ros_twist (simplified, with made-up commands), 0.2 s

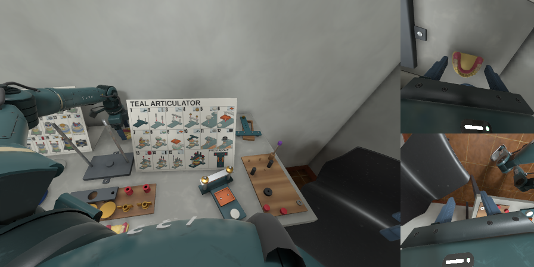R 362 -354 150, 0 1 -100, -78 63 0, 60. L 460 578 38, 0 1 -100, 82 57 0, 85. Base. Head 22 44. Camera 105 31 537, 67 27 -70, 37 -93 0

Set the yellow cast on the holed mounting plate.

right_twist: {linear: {x: 0.000, y: 0.000, z: 0.000}, angular: {x: 0.00, y: 0.00, z: 0.00}}
right_gripper: {position: 0.060}
left_twist: {linear: {x: 0.000, y: 0.001, z: -0.051}, angular: {x: 0.00, y: 0.00, z: 0.00}}
left_gripper: {position: 0.085}
cmd_vel: {linear: {x: 0.000, y: 0.000}, angular: {z: 0.00}}
head: {pan: 0.00, tilt: 0.00}
